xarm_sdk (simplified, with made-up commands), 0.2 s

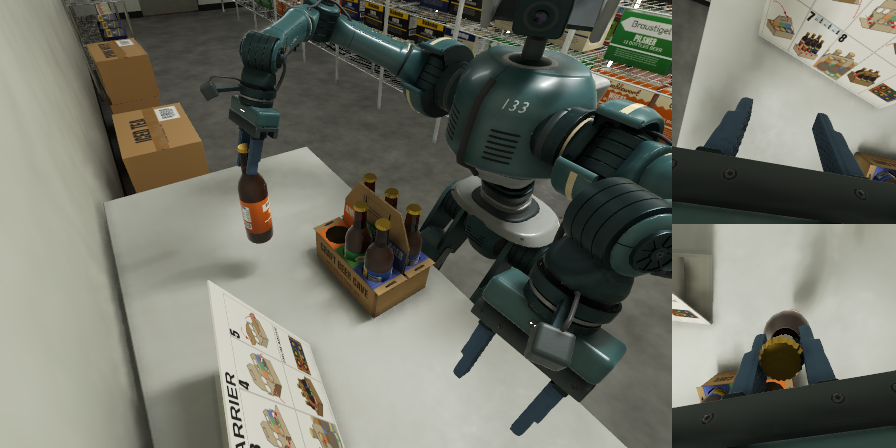R 564 -181 1105, 30 7 -95, 12 -99 -4, 31. L 506 392 1121, 31 1 -95, 11 -99 2, 61. Base. Camera 743 464 1507, -39 -65 -65, -86 51 1
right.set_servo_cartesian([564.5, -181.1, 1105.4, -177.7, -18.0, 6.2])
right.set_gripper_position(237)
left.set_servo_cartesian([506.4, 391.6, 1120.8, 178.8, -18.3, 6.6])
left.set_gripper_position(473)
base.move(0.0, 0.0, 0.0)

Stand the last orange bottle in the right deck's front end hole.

right.set_servo_cartesian([515.8, -163.0, 1108.4, -176.5, -18.0, 8.9])
right.set_gripper_position(155)
left.set_servo_cartesian([505.7, 391.8, 1121.2, 178.8, -18.3, 6.6])
base.move(0.0, -0.1, 0.0)
